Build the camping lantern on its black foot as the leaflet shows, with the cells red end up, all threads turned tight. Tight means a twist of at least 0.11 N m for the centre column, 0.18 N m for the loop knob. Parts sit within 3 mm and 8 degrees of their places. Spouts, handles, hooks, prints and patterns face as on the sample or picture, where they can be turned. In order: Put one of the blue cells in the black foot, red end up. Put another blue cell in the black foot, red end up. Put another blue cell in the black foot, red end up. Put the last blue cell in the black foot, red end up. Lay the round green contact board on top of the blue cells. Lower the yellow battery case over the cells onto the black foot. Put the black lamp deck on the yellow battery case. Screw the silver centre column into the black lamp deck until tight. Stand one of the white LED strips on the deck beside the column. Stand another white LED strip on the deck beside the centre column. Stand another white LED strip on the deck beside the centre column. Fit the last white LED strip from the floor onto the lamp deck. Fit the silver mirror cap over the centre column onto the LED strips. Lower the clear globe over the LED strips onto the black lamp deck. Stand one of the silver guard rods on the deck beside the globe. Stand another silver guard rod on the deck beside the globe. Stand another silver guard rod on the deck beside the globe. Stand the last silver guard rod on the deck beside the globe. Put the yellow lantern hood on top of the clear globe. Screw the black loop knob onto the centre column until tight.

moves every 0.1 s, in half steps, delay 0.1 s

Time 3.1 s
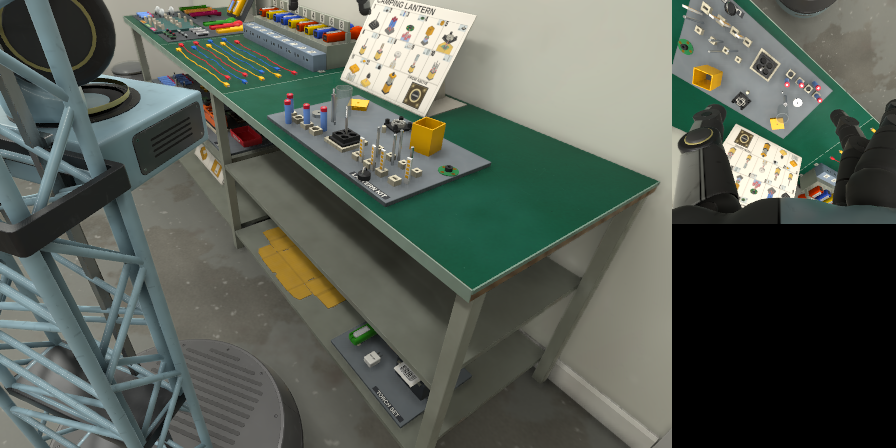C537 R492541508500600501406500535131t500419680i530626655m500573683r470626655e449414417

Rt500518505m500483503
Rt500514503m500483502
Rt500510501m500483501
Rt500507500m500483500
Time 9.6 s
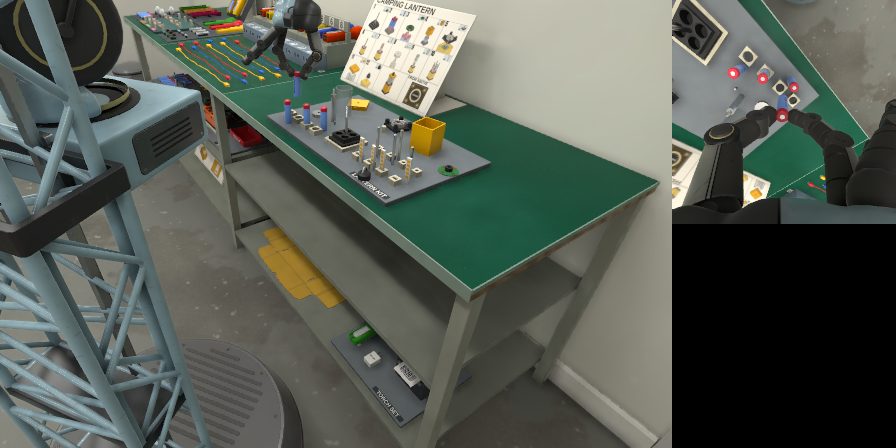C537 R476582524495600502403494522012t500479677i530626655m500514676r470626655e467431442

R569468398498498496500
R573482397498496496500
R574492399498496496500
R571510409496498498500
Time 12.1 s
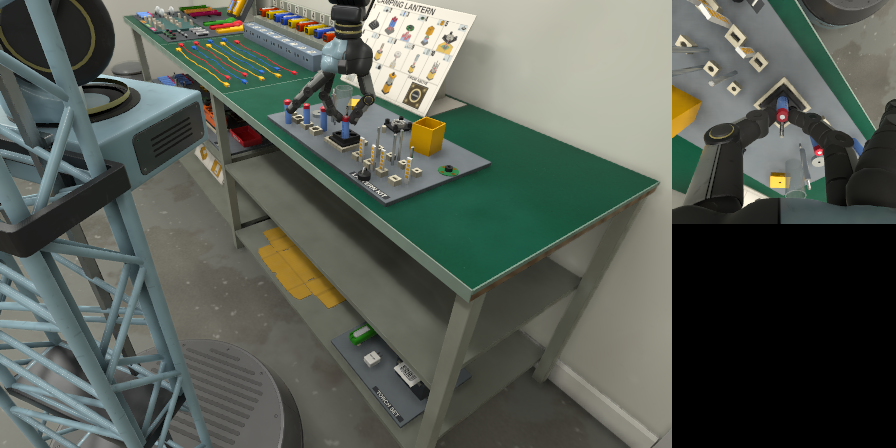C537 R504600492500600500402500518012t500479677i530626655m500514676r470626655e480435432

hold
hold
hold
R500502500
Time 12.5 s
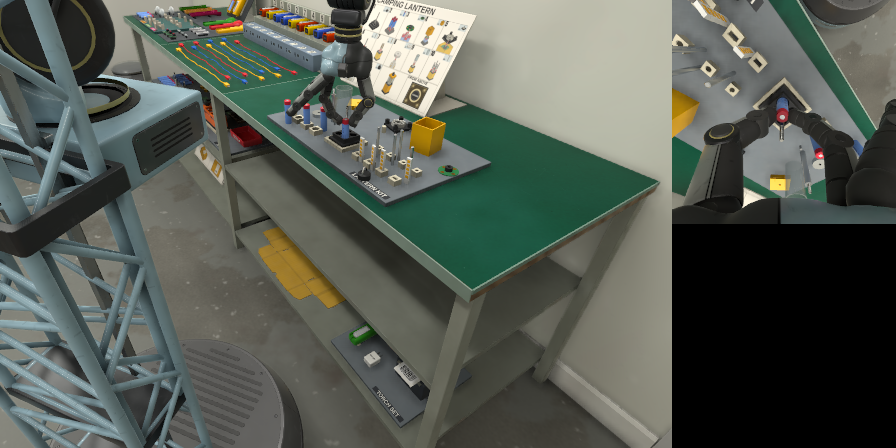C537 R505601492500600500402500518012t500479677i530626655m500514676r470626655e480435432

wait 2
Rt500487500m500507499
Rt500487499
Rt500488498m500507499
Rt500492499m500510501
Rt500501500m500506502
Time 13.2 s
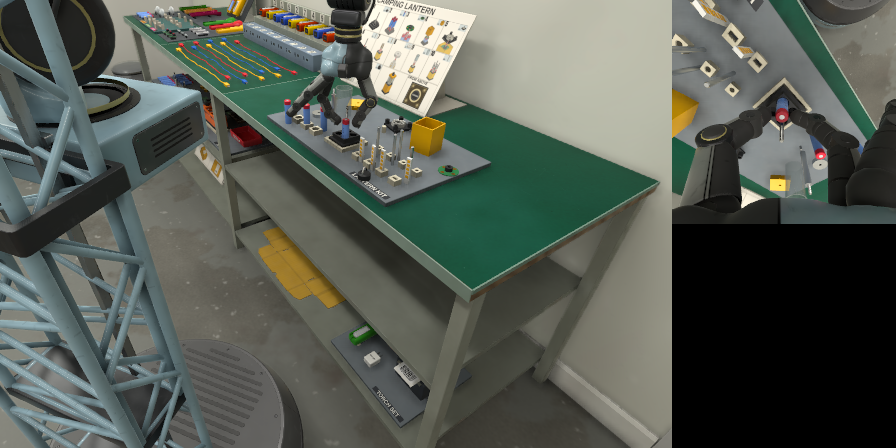C537 R505601492500600500402500518029t500468676i530626655m500520675r470626655e480435432

Rt500505501m500504503
Rm500500502
Rt500505500
hold
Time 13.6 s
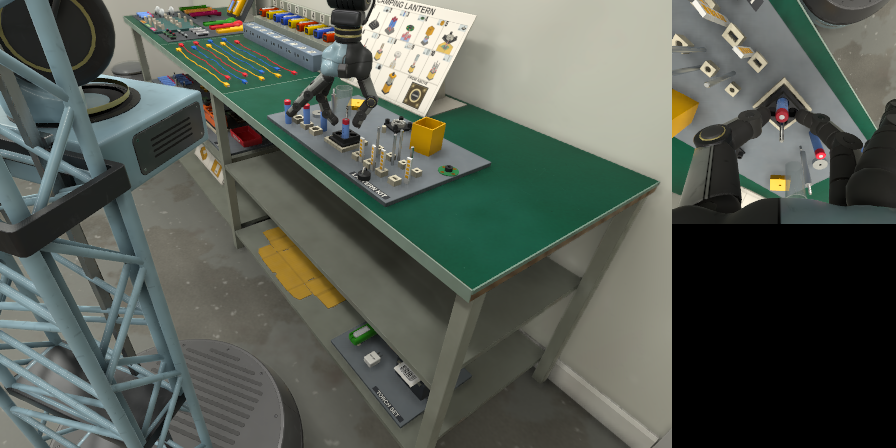C537 R505601492500600500402500518030t500472676i530626655m500525678r470626655e480435432

hold
R500484500500502502500
R498468500500506502500
R498448502502516500500
R495438506502530500500
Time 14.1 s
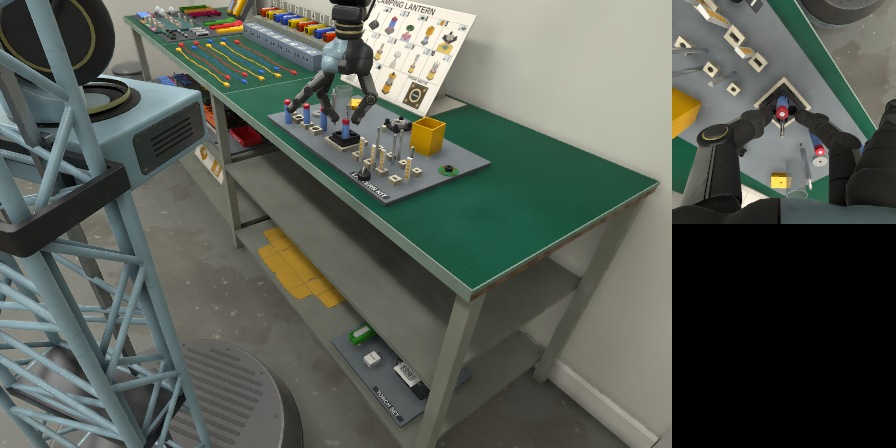C537 R505597492499600500402499521028t500473676i530626655m500525678r470626655e478432429

R493438511500554502500
R490450517500572502500
R487468527502582502500
R483480530502586502500
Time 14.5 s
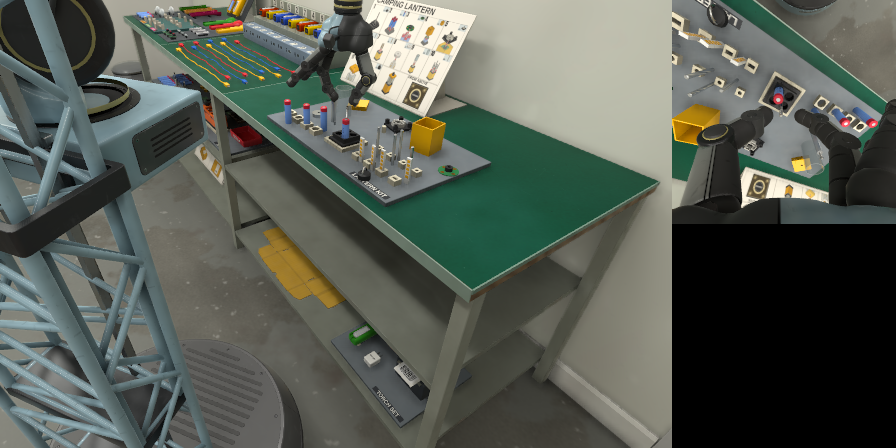C537 R503585494499600502419498558028t500473676i530626655m500525678r470626655e469426429

R483490532502588502500
R480498534502590500500
R480506534502590500500
R478510534504588500500
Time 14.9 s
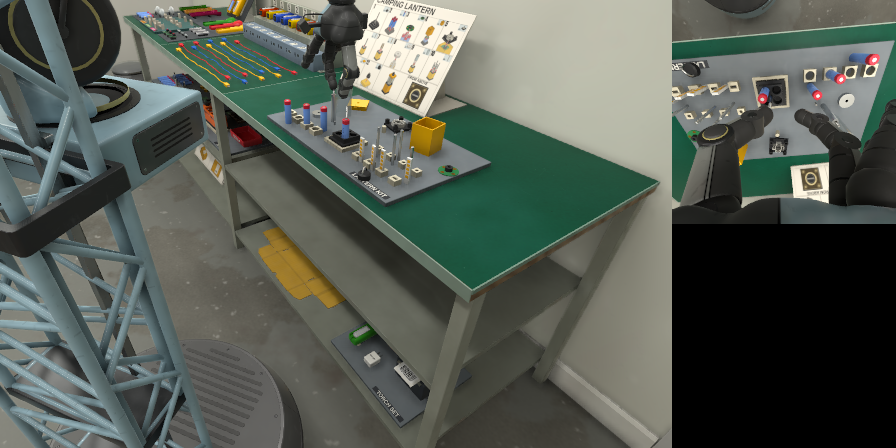C537 R499584501499600504470496595028t500473676i530626655m500525678r470626655e460425437

R478512534504588500500
R478516534502588498500
R480518534502588498500
R481522532502588498500
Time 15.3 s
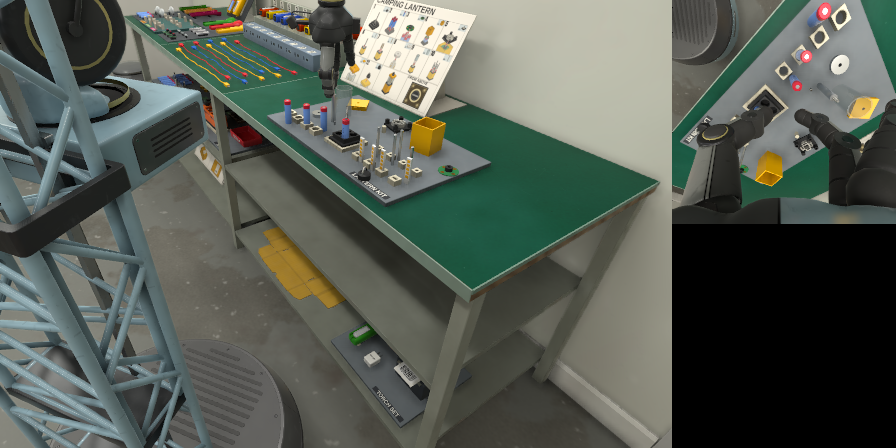C537 R495587508502600506533494594028t500473676i530626655m500525678r470626655e452427447

R485526527502588498500
R486530523502584498500
R490532517502566498500
R495530510502542498500
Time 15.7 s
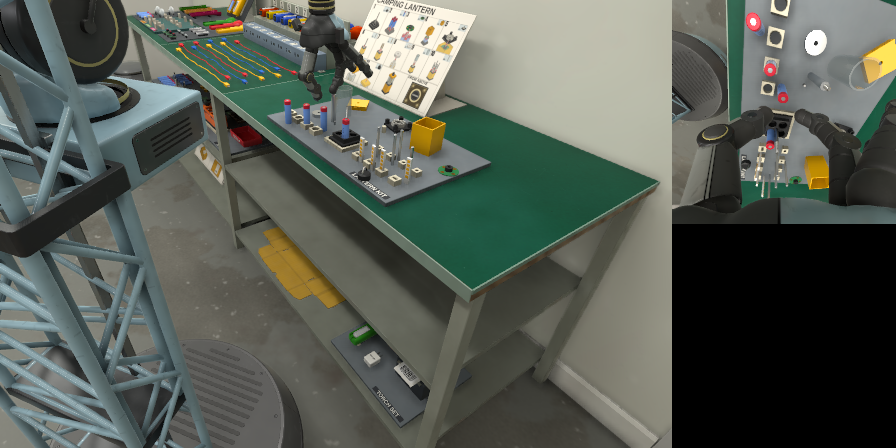C537 R491592514506600505581493558028t500473676i530626655m500525678r470626655e443431458

R498528502500520498500
R500524500
R500520500
R500518500500500500500
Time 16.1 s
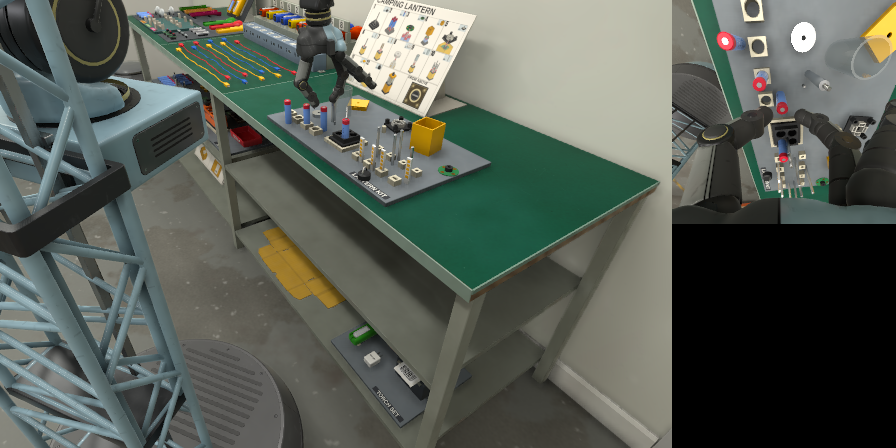C537 R491598514507600504588492547028t500473676i530626655m500525678r470626655e443434462

R500518500
R500518500
R500512498
hold
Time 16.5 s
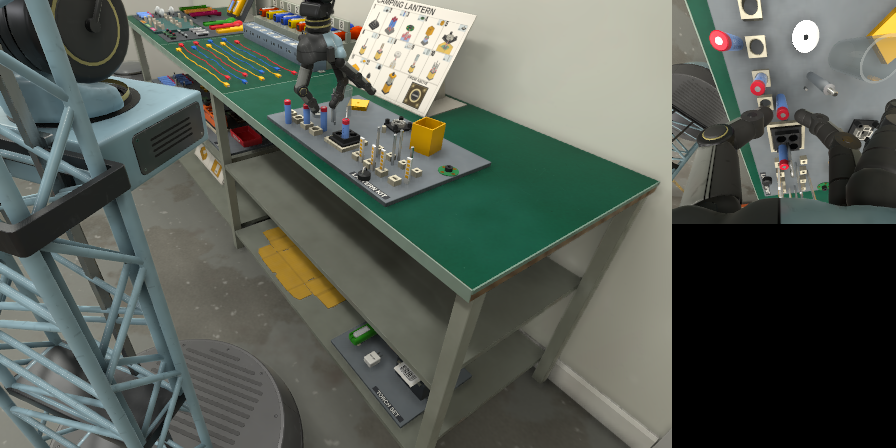C537 R491602514507600504588492546028t500473676i530626655m500525678r470626655e444436464

hold
R500500500
Rt500506500m500493502
Rm500488498
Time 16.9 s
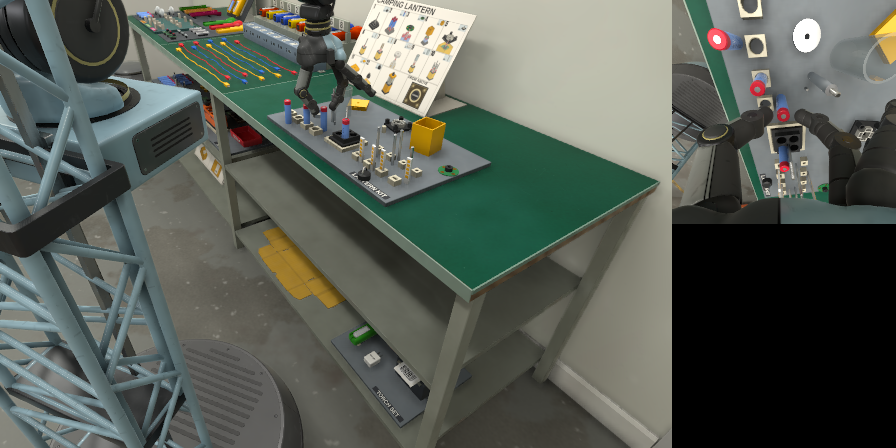C537 R491602514507600504588492546027t500474676i530626655m500524678r470626655e444436464

Rm500487497
Rt500503500m500485495
Rt500503500m500486494
Rt500505499m500485493
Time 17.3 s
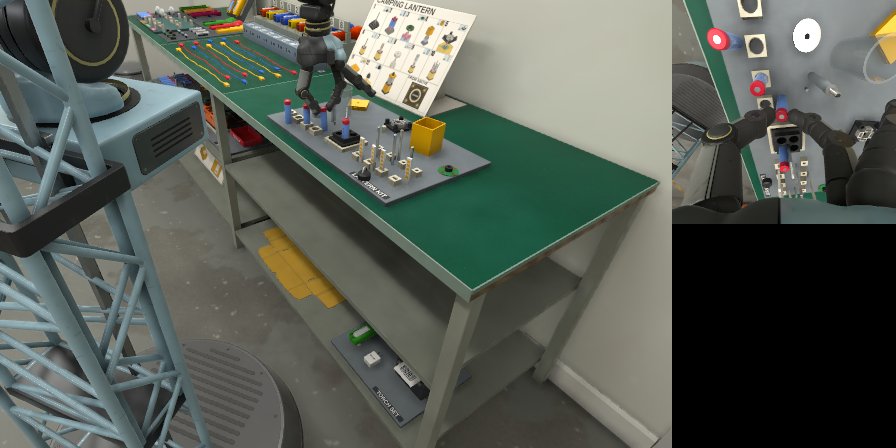C537 R491602514507600504588492546013t500476677i530626655m500513676r470626655e444436464

Rt500508498m500485493
Rt500511496
Rt500514495m500485493
Rt500517494
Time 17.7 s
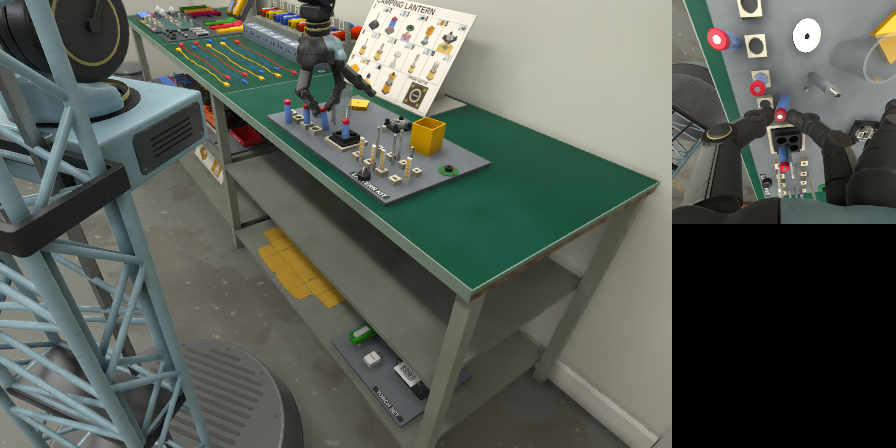C537 R491602514507600504588492546012t500476677i530626655m500512675r470626655e444436464

hold
hold
R500486500
R500474500
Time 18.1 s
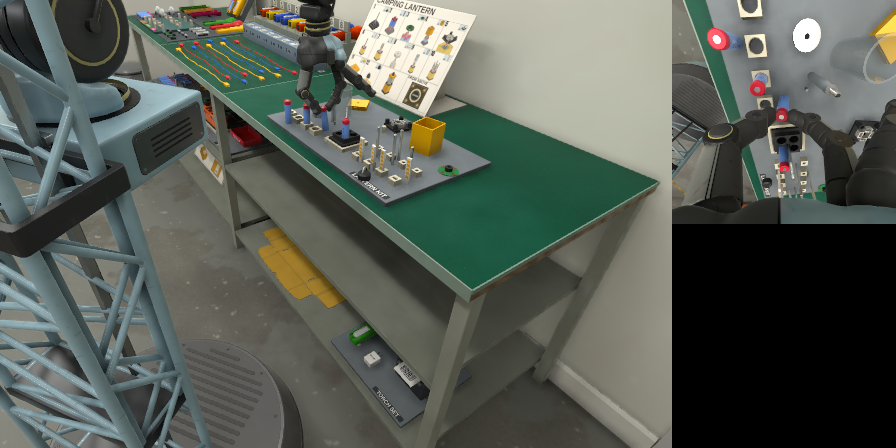C537 R491601514507600504588492546012t500478676i530626655m500513676r470626655e444436464

R500466500
R498470500
R500480500
hold
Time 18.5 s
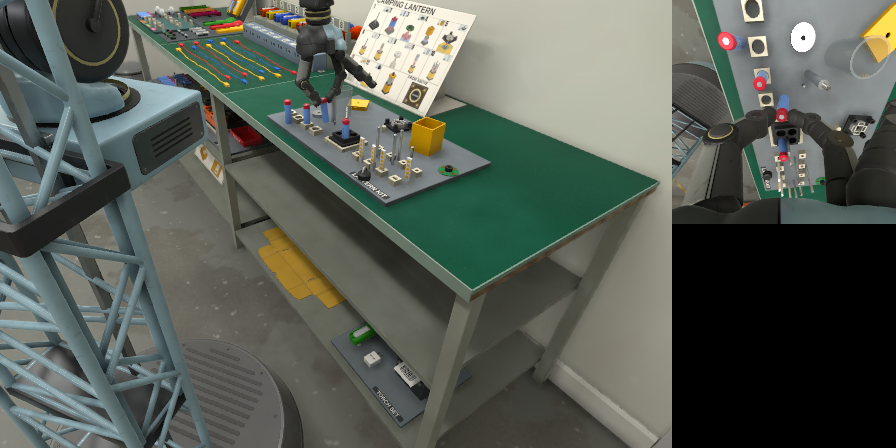C537 R491595514507600504588492546012t500478676i530626655m500514676r470626655e441432461

hold
hold
R502486500500506500500
R506472497500514502500
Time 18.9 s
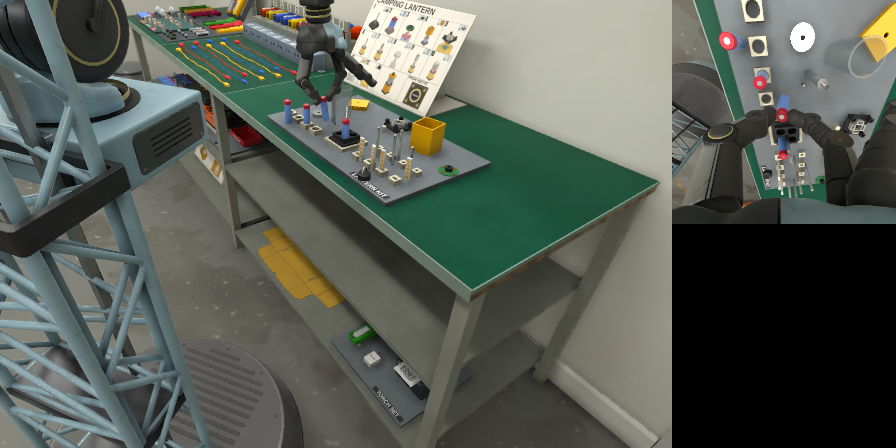C537 R491594514507600504589492545012t500478676i530626655m500514676r470626655e441432460

R523466488497530506500
R544472478497546510500
R564486466497560512500
R571498455499566512500
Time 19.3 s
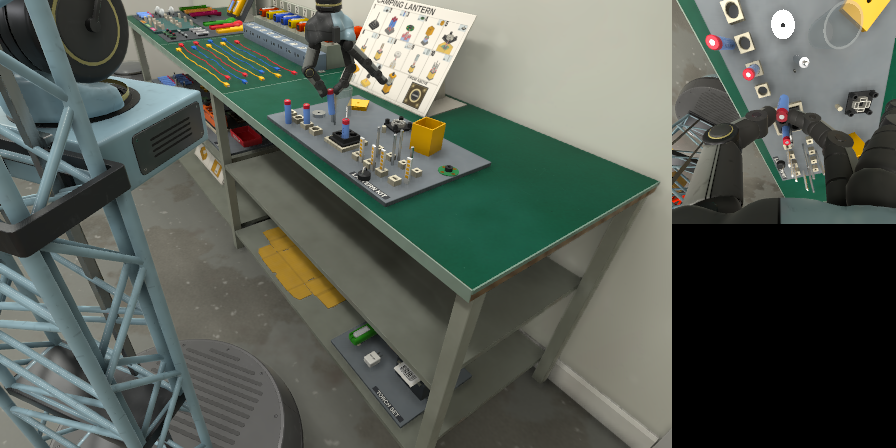C537 R499589510502600501599498517012t500478676i530626655m500514676r470626655e443431459

R555512449499558512500
R533522455499544508500
R514526465500526504500
R502522478500512502500
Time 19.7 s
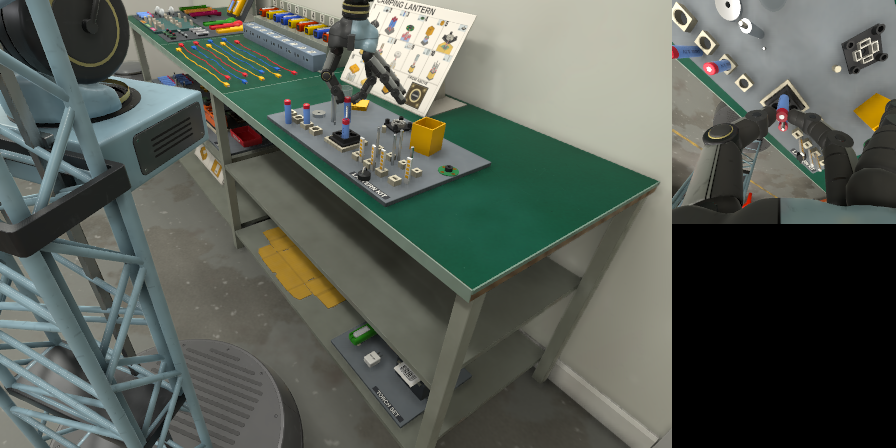C537 R507593501496600501598504483012t500478676i530626655m500514676r470626655e450434459

R499512488
hold
hold
hold
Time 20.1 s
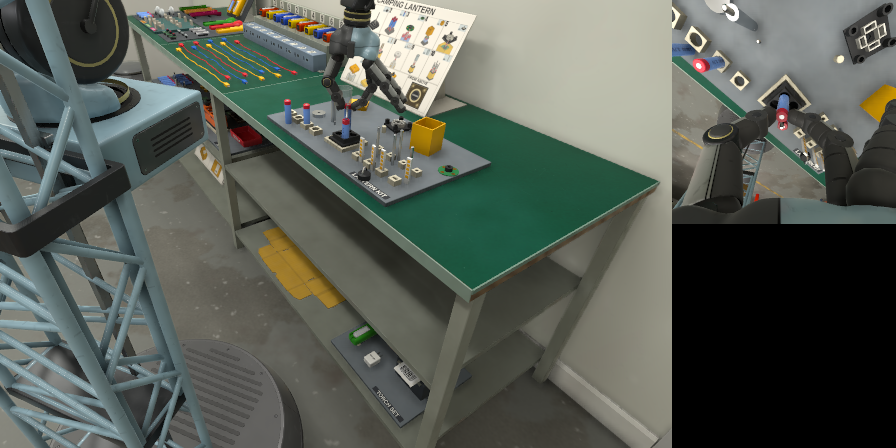C537 R507594500495600501598505482012t500478676i530626655m500514676r470626655e451435459

R500502500
R500504500
R500508500
R500512500
R500516500
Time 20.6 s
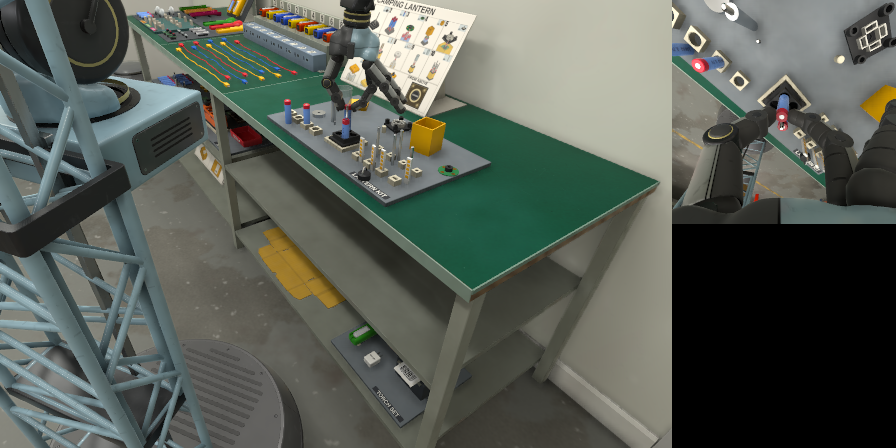C537 R507595500495600500598505482012t500478676i530626655m500514676r470626655e451435460

R500516500
R502514500
R502514500
R500514500
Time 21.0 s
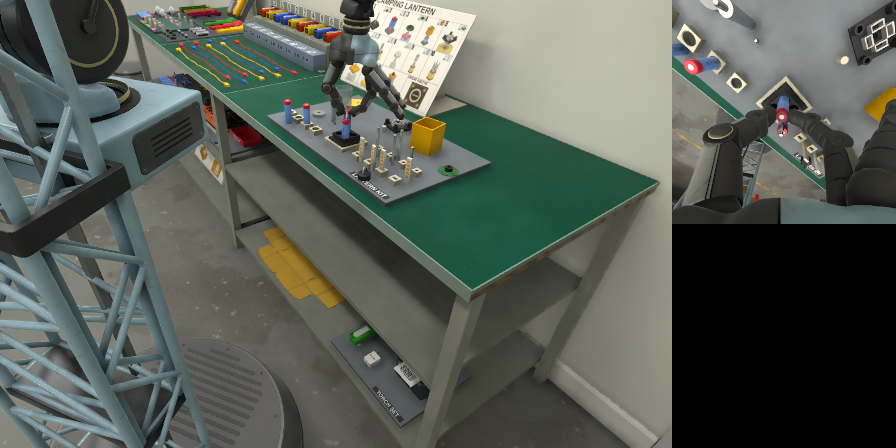C537 R507599500495600500598505482012t500478676i530626655m500514676r470626655e453437461

R498514500
hold
R500504500
hold
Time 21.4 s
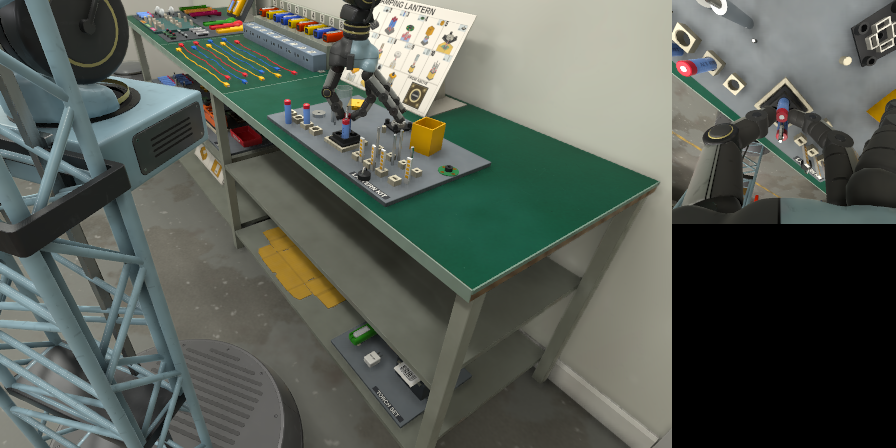C537 R507601500495600500598505482012t500479676i530626655m500514676r470626655e454438462

R500502500
Rt500492500m500507499
Rt500487500
Rt500486499
Rt500489499m500509500
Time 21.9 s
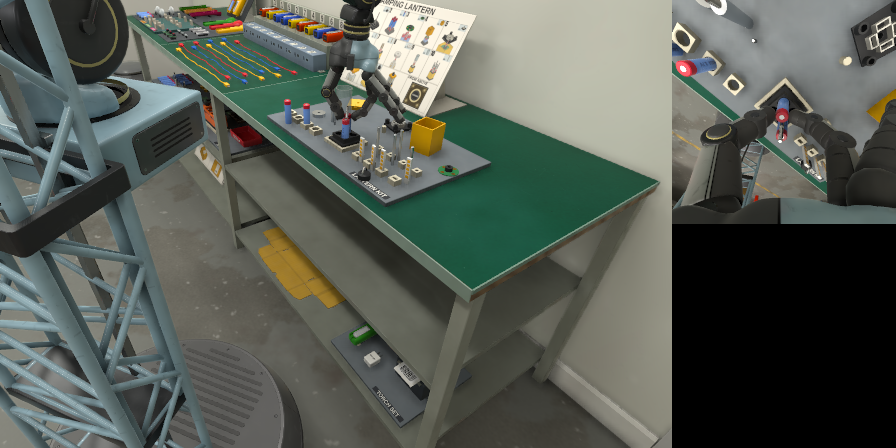C537 R507601500495600500598505482023t500472676i530626655m500518675r470626655e454438462

Rt500500499m500507502
Rt500506500m500504502
Rm500501503
hold
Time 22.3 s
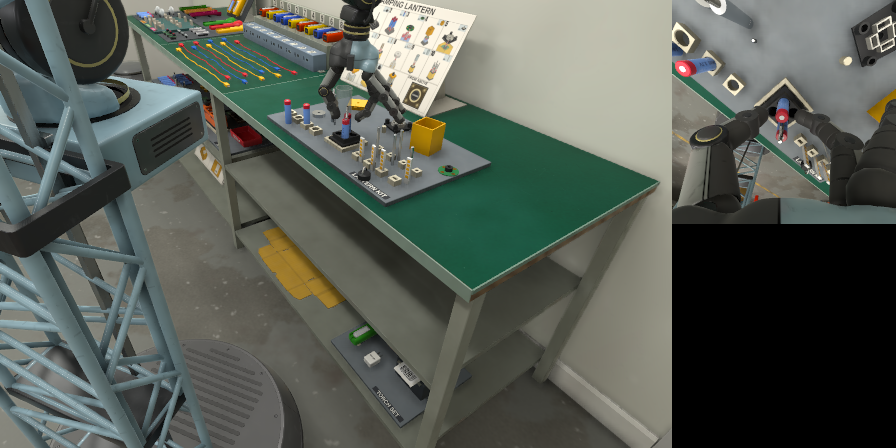C537 R507601500495600500598505482033t500469675i530626655m500526676r470626655e454438462

Rt500503500
hold
hold
R500486500
R500470500500504500500
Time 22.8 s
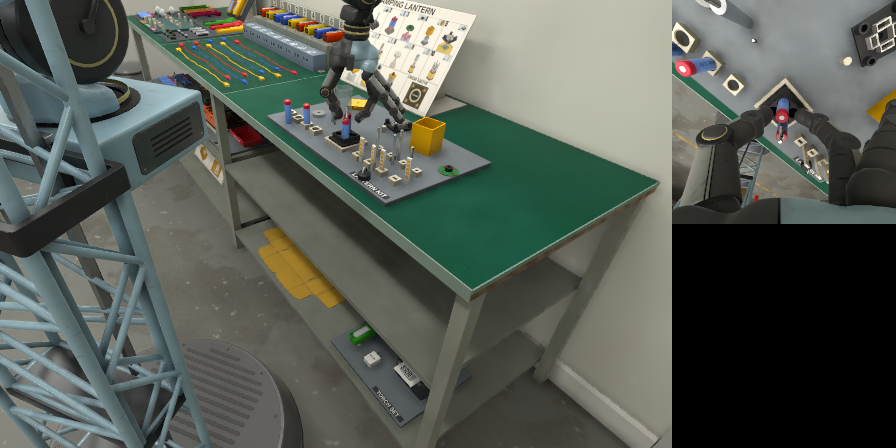C537 R507600500495600500598505482029t500473676i530626655m500525678r470626655e453438462

R496448502500510500500
R492436503500520498500
R485436511500536496500
R474448518498550496500
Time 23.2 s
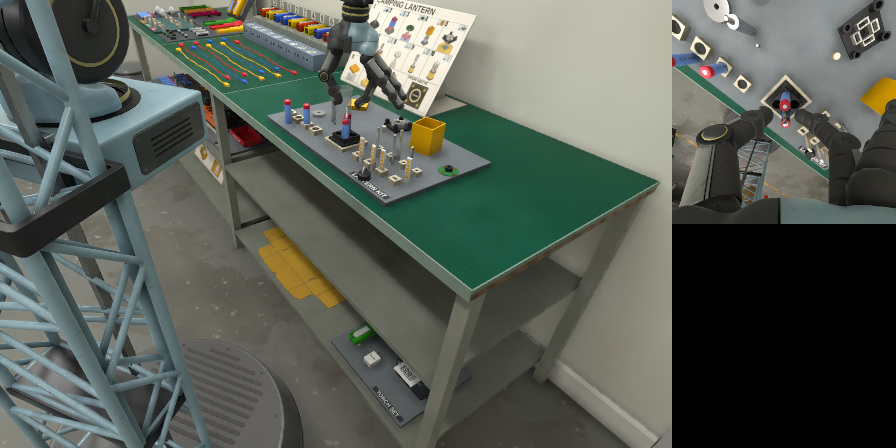C537 R506588501497600502595503468029t500473676i530626655m500525678r470626655e445431458

R461468528496562496500
R450484535496572496500
R442498540494576495500
R439508544494578495500
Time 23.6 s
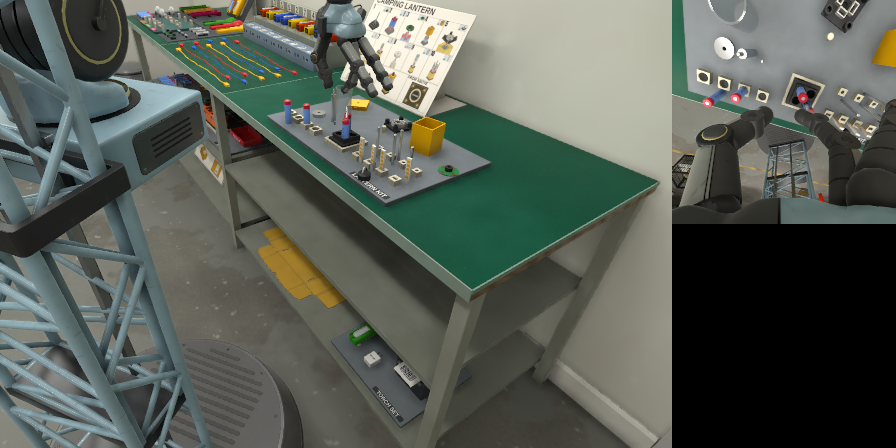C537 R496584507500600500568500427029t500473676i530626655m500525678r470626655e430431463

R439518546494580497500
R441526544494582497500
R448532539494578497500
R457538530494572499500
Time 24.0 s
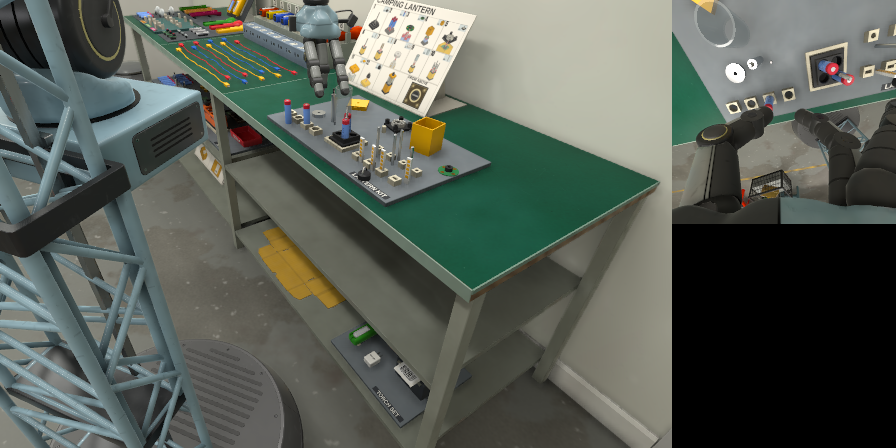C537 R484589516501600495518495402029t500473676i530626655m500525678r470626655e415438474

R472538521494556499500
R487534511496536500500
R494528503498518500500
R500522500
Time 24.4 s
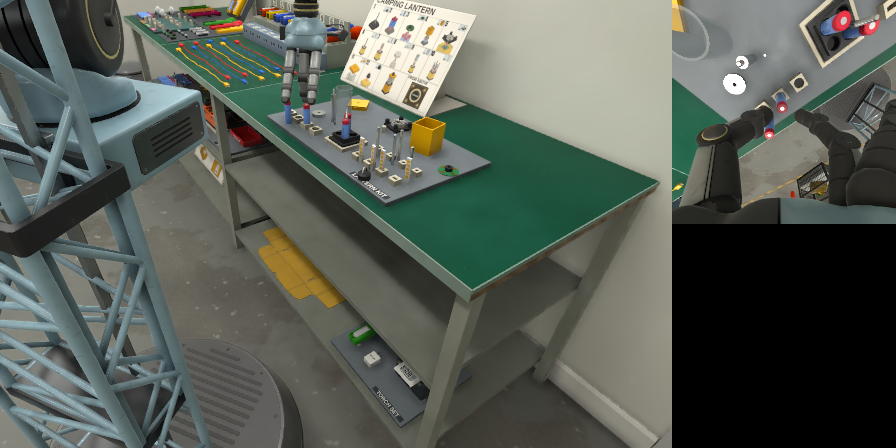C537 R480596519500600492488492401029t500473676i530626655m500525678r470626655e410446481

R502520500
R500520500502500500500
R498520500
R500520500
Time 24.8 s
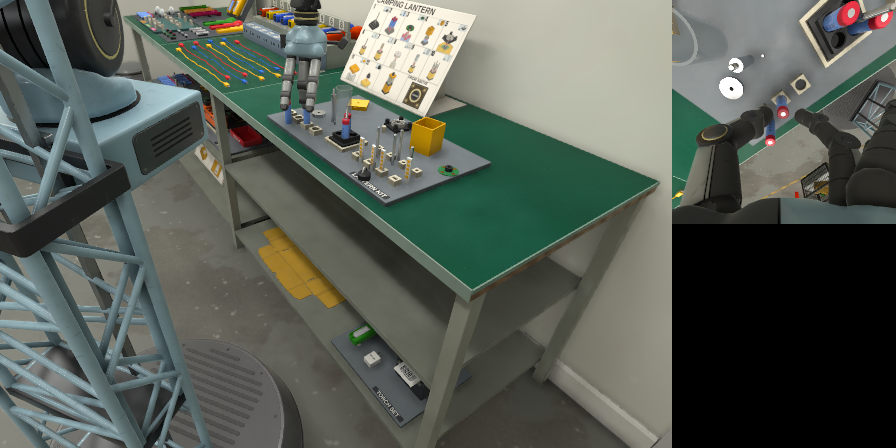C537 R480600519499600493487493401029t500473676i530626655m500525678r470626655e411448483

R500516500
hold
hold
hold
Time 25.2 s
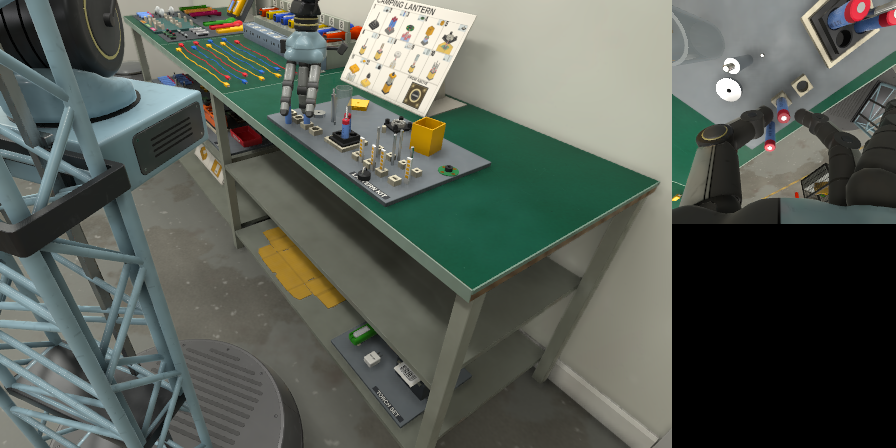C537 R480602519499600493487493401029t500473676i530626655m500525678r470626655e412449484

hold
R502500500
R502498498
hold
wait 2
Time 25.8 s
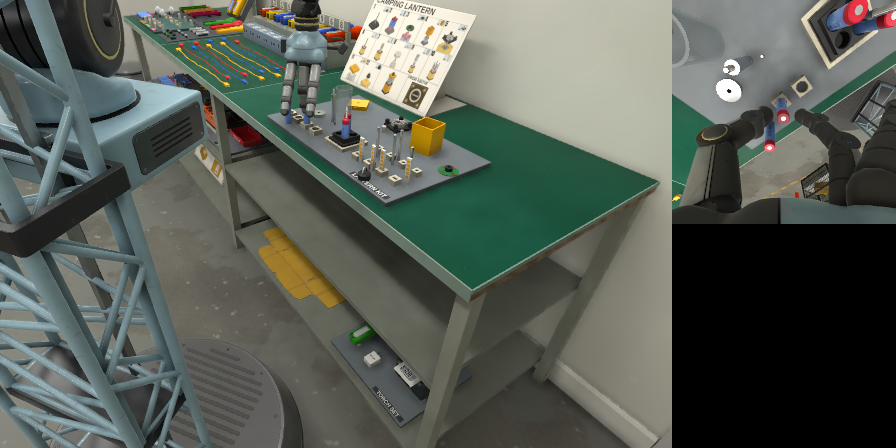C537 R480602518499600493487493401029t500473676i530626655m500525678r470626655e412449484

Rt500506500m500492500
R502500500m500487497
Rm500487496
Rm500486495
Rt500503501m500487496
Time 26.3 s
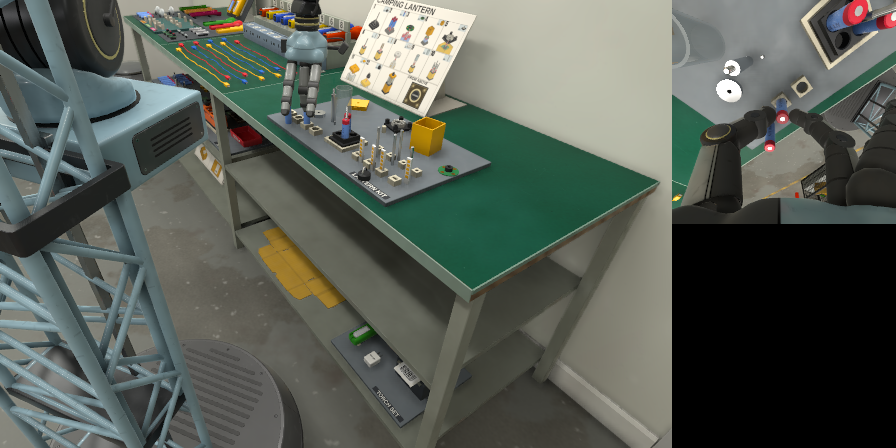C537 R480602519499600493487493401014t500477676i530626655m500515676r470626655e412449484

Rt500505500m500487495
Rt500508499m500486494
Rt500511498
Rt500513496
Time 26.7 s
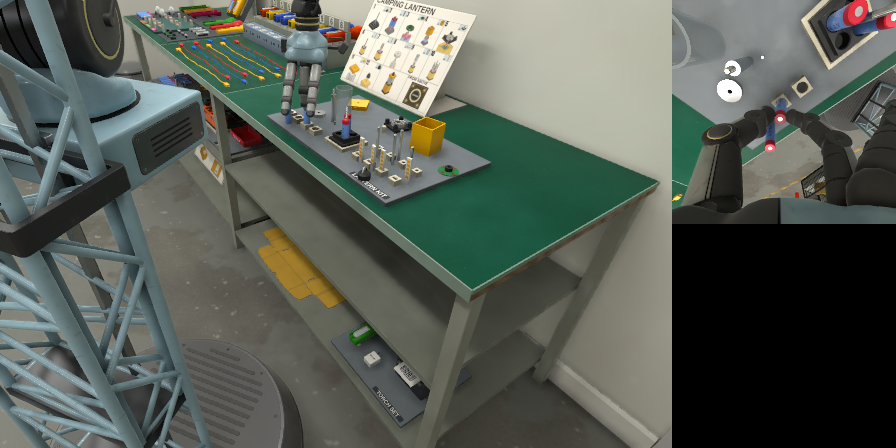C537 R480602519499600493487493401012t500477677i530626655m500512676r470626655e412449484

Rt500515495
hold
hold
R500488500
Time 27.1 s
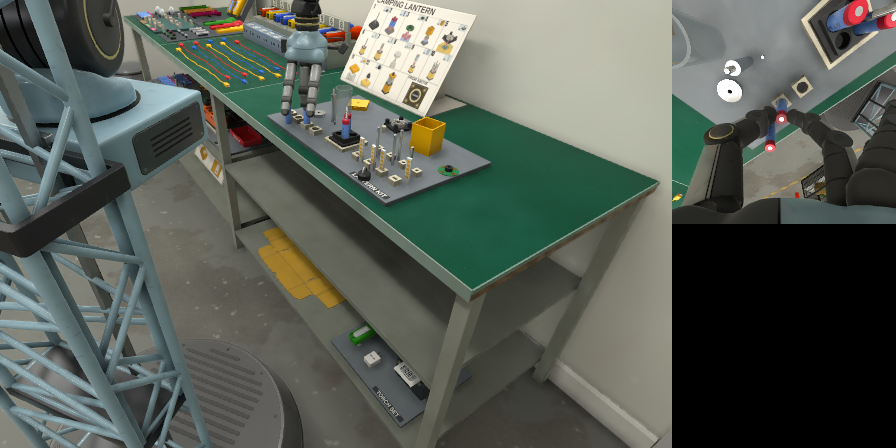C537 R480602519499600493487493401011t500479677i530626655m500514676r470626655e412449484

R500474500
R500466500
R498470498
R498482500
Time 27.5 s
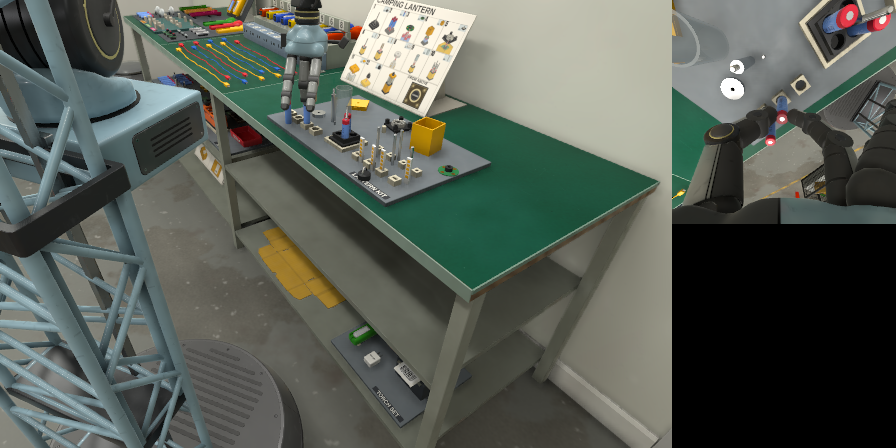C537 R480597518499600493487493401011t500479677i530626655m500514676r470626655e411446481

hold
hold
hold
R502484498
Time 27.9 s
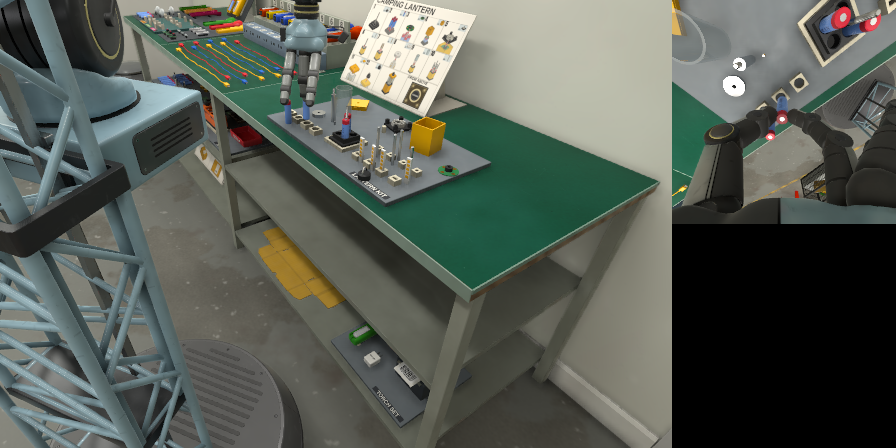C537 R480596518499600493487493401011t500479677i530626655m500514676r470626655e410445481

R509466495
R524446484502502500500
R541436470
R565428454502504502500
